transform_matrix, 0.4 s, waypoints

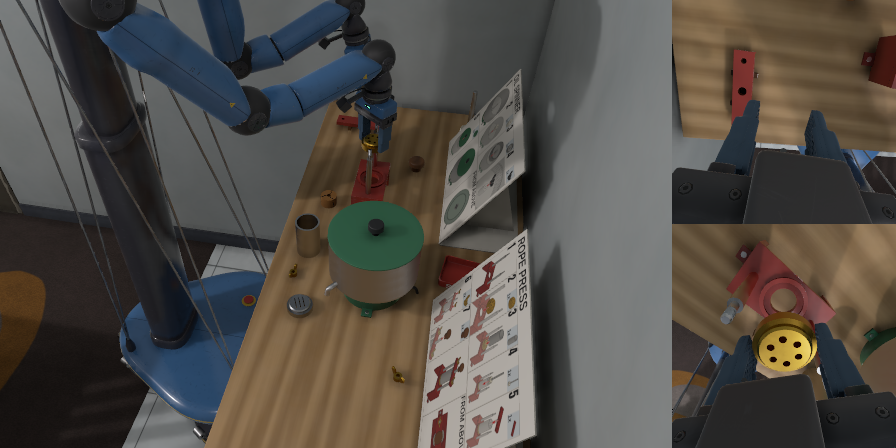R 480 153 199, 0 0 -100, 79 -62 0, 57. L 417 400 201, 20 -2 -98, -8 -100 0, 45. Base. Camera 618 -1009 1083, -14 69 -71, 98 20 0
right matrix: 0.618 0.786 0.001 0.480 0.786 -0.618 -0.001 0.153 0.000 0.001 -1.000 0.199; gripper: 0.057
left matrix: 0.977 -0.084 0.198 0.417 -0.082 -0.996 -0.017 0.400 0.199 0.001 -0.980 0.201; gripper: 0.045
base: 0.000 0.000 0.000

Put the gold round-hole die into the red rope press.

right matrix: 0.618 0.786 0.004 0.479 0.786 -0.618 0.003 0.152 0.005 0.001 -1.000 0.129; gripper: 0.047
left matrix: 0.976 -0.084 0.199 0.416 -0.082 -0.996 -0.017 0.399 0.200 0.000 -0.980 0.201
base: 0.000 0.000 -0.001
